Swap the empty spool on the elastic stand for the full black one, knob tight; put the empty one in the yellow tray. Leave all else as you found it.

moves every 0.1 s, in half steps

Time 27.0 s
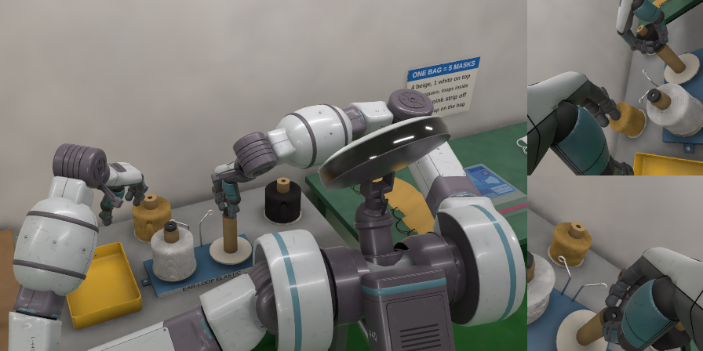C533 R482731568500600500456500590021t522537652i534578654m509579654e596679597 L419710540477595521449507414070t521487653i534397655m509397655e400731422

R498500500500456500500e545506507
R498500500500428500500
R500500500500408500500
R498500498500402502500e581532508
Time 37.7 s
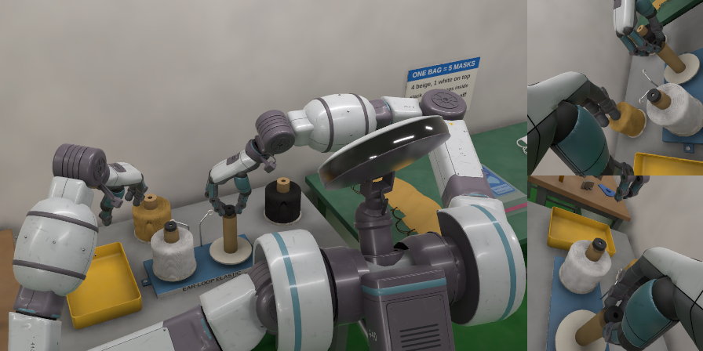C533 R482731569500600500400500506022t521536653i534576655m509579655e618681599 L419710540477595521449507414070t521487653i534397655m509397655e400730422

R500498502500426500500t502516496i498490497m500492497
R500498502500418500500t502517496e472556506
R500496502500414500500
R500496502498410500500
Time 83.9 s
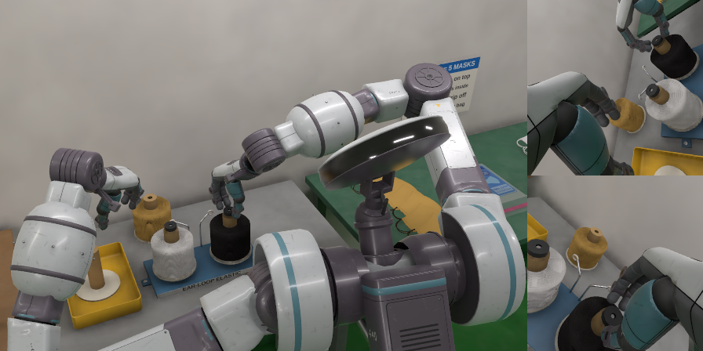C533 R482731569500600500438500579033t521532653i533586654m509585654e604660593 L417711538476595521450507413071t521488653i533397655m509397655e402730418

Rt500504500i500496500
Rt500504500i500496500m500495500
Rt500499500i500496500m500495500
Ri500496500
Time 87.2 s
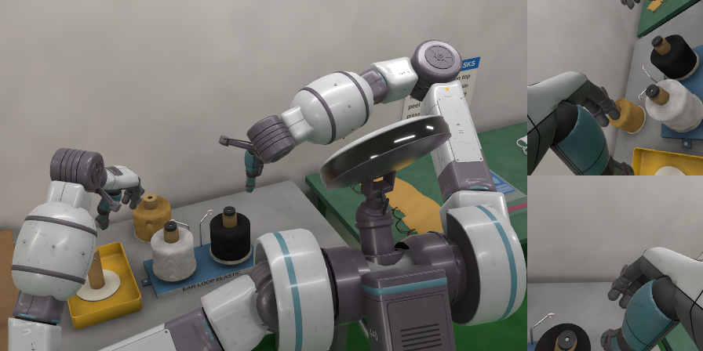C533 R498707571479596517517487598048t520524654i534593655m509592655e604642585 L417711538476595521450507414071t521488653i533397655m509397655e402731418

R532484500509500511500i500501500e542490497 L498500500500498500500
R512494499t501499500
hold
hold
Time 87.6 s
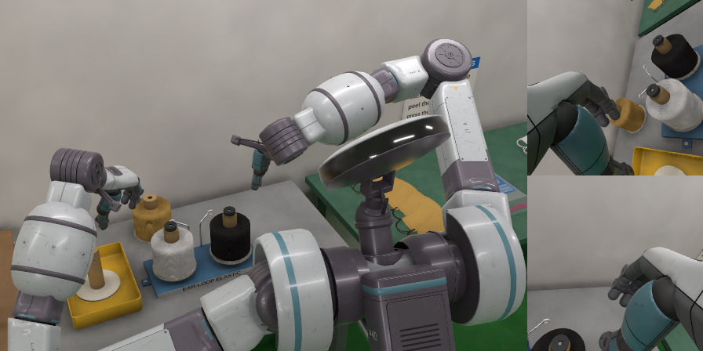C533 R500706571475595519517485597051t521523653i534593655m509593655e609641585 L417711538476595521451507413071t521488653i533397655m509397655e402730418

hold
hold
hold
hold
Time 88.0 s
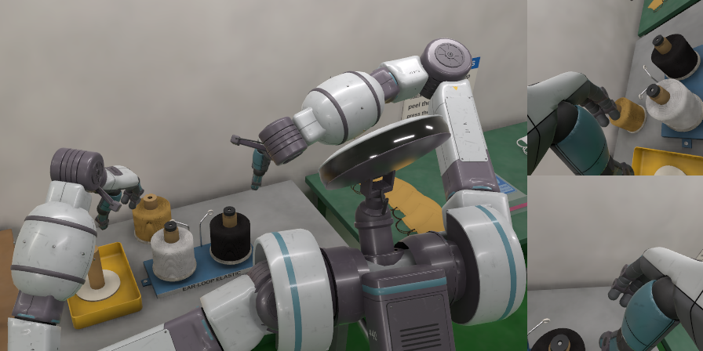C533 R501706571476595519517485597051t521523653i534593655m509593655e609641585 L417711538476595521451507413071t521488653i533397655m509397655e402730418

hold
hold
hold
hold
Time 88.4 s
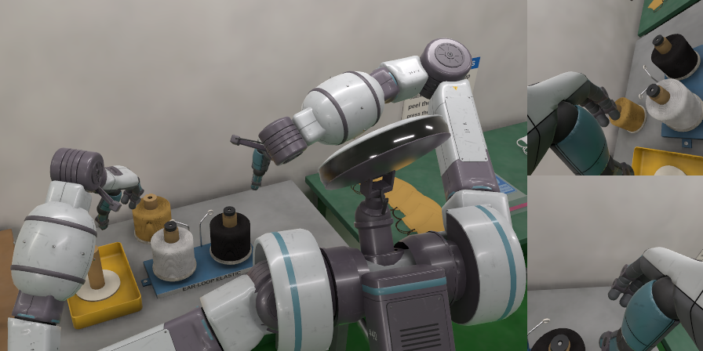C533 R500706571476595519517485597051t521523653i534593655m509593655e609641585 L417711538476595521451507413071t521488653i533397655m509397655e402730418

done
